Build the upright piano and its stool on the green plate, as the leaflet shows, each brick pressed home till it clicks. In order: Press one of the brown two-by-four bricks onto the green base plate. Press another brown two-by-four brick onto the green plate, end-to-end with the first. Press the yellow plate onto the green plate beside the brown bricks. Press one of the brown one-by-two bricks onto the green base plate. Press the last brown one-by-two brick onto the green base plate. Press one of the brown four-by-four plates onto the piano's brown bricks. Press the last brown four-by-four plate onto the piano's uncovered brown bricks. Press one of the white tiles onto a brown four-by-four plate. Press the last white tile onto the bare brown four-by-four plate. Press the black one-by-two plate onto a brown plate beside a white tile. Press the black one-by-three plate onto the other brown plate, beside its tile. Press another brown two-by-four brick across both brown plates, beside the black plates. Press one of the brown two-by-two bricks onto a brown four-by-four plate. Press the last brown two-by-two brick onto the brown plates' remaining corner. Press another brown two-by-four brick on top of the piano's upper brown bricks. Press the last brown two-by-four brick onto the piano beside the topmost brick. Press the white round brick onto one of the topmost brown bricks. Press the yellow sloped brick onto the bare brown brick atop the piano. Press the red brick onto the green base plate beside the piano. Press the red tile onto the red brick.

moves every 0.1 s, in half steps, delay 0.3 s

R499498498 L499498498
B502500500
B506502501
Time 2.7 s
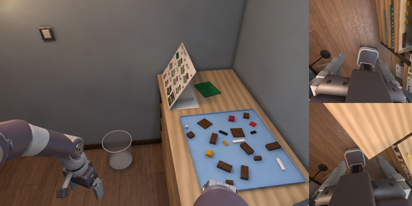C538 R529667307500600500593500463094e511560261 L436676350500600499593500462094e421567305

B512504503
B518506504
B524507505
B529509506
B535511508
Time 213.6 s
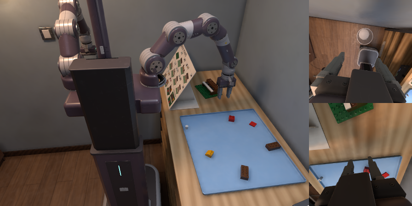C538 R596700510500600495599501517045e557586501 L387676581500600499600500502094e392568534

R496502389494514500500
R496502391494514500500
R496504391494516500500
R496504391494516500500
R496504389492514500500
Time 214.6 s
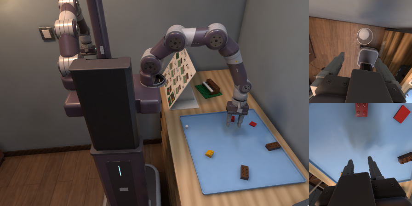C538 R595702451495599486599503489045e559587468 L387676581500600499600500502094e392568534

R496510389492512498500
R498510392494512498500
R497512396494510498500
R497512402494508498500
R498512415494508498500
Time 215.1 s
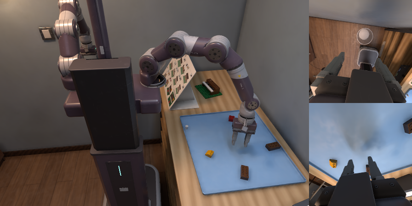C538 R594705422494598483597502478045e558594451 L387676581500600499600500502094e392568534

R498512431496506499500
R500512446496504499500
R500512463496504499500
R497512479
R499506489
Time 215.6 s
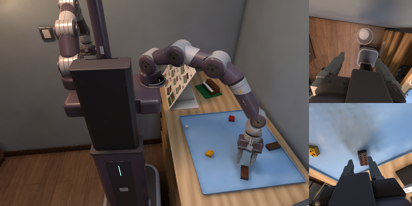C538 R594709399493598480596501471045e556604439 L387676581500600499600500502094e392568534

R499502498
hold
hold
hold
hold
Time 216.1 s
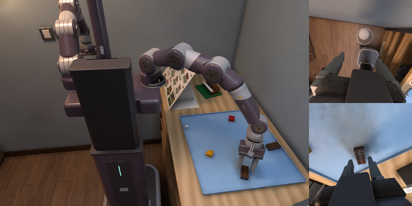C538 R594711395493598479595500469045e556608436 L387676581500600499600500502094e392568534

hold
R499498502
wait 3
R498514499 Le502506492
R499528498
R499532498500498500500
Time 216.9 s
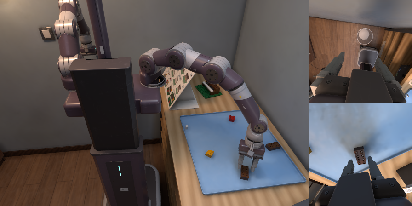C538 R594711395493598479595500469045e556608436 L387676581500600499600500502094e392568534

R498524499
R498514501
R498504501
hold
R498498499500500500460
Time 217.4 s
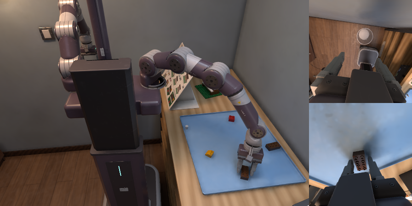C538 R594718395493598479595501470045e556614436 L387676581500600499600500502094e392569533

R498498499500500500460
R498498501500500500460
R498498501500500500490
R498498499501500498490
R498498499501500498490
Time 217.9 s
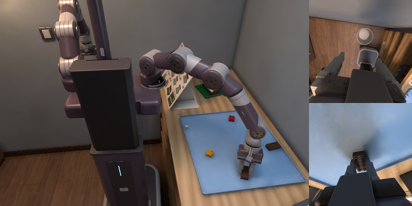C538 R594718395493598479595500470031e556615436 L387676581500600499600500502094e392569533

hold
hold
hold
hold
R499482520500506500500
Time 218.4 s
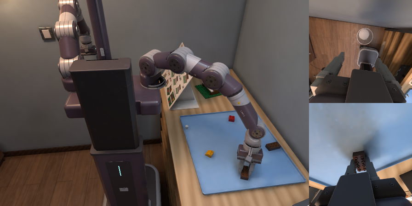C538 R594718395494598479595500470031e556615435 L387676581500600499600500502094e392569533

R498468545501514498500
R497466576503524497500
R495472598503532495500
R494476608505536495500
R496480609506536493500
R496484609506538493500
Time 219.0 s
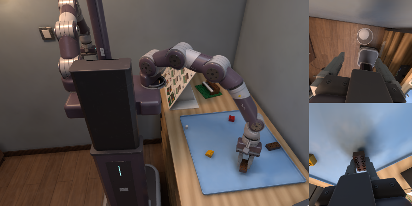C538 R594713404493598480592498461031e557607440 L387676581500600500600500502094e392569533

R495486604505538495500
R495488596507538498500
R494488594507538498500
R495488590505538495500
R495490588505538495500
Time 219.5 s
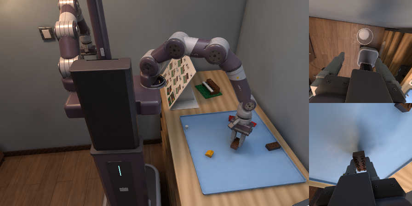C538 R594709433494599485573494432031e558596455 L387676581500600499600500502094e392569533

R496490584507538498500
R497490582507538498500
R497492582505538497500
R498492578504538499500
R498492578506538500500
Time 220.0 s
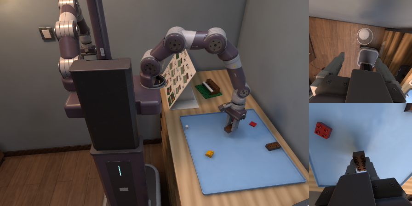C538 R593706457493599492545496411031e559591468 L387676581500600499600500502094e392569533

R497492576506538500500
R497492576504538499500
R496492578504538499500
R498492576506538500500
R498492576506538500500
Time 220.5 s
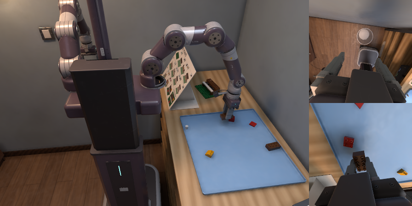C538 R592704478493600498510498401031e559589479 L387676581500600499600500502094e392569533

R498492578506538502500
R498492578506538502500
R497492580506538502500
R497492582506538502500
R496492584505538503500
